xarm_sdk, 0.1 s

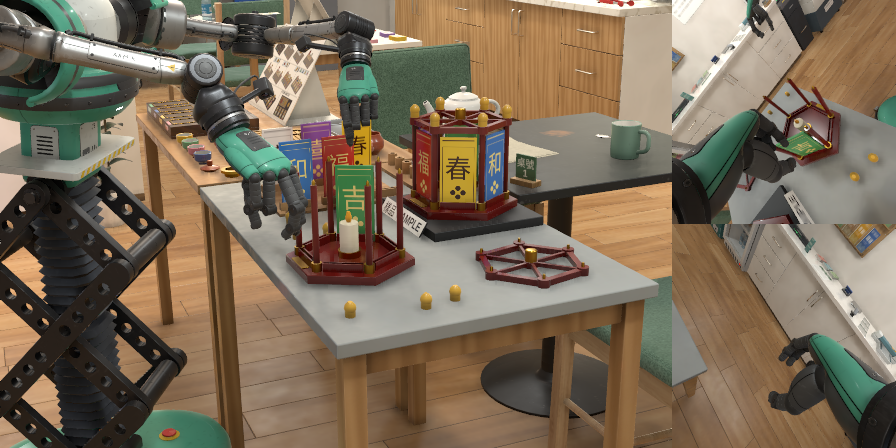R 512 -462 986, 1 -1 -100, 87 -50 2, 50, tips 15 14 124, 24 79 125, 6 80 125, -10 40 66, -22 39 59. L 528 93 978, 1 0 -100, -16 99 0, 9, tips 15 -29 125, 16 -64 126, 6 -43 74, -10 -40 66, -21 -39 60. Base. Camera 830 -1666 1398, -18 93 -32, 98 18 -3
right.set_servo_cartesian([511.8, -461.9, 985.7, 179.0, 0.1, 60.3])
right.set_gripper_position(445)
right.move_thumb(14.8, 14.2, 124.0)
right.move_index(23.8, 79.3, 125.2)
right.move_middle(5.8, 79.6, 125.3)
right.move_ring(-9.9, 40.4, 65.8)
right.move_little(-21.6, 38.8, 59.5)
left.set_servo_cartesian([527.6, 92.6, 978.0, -180.0, 0.5, -170.7])
left.set_gripper_position(81)
left.move_thumb(15.1, -29.3, 124.5)
left.move_index(15.6, -63.8, 125.8)
left.move_middle(6.4, -43.2, 74.4)
left.move_ring(-9.6, -40.5, 65.6)
left.move_little(-21.4, -39.1, 59.6)
base.move(0.0, 0.0, 0.0)

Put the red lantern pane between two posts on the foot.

right.set_servo_cartesian([511.6, -461.5, 986.2, 178.9, 0.2, 60.3])
right.set_gripper_position(451)
right.move_thumb(14.9, 13.2, 123.9)
right.move_index(23.7, 79.0, 125.0)
right.move_middle(5.7, 80.4, 125.1)
right.move_ring(-9.9, 40.3, 65.7)
right.move_little(-21.3, 38.7, 59.5)
left.set_servo_cartesian([511.0, 148.4, 983.6, -180.0, -0.3, -165.7])
left.set_gripper_position(82)
left.move_thumb(15.3, -29.2, 124.5)
left.move_index(15.5, -64.1, 125.8)
left.move_ring(-9.7, -39.9, 64.9)
left.move_little(-21.0, -39.1, 59.1)
base.move(-0.1, 0.0, 0.0)
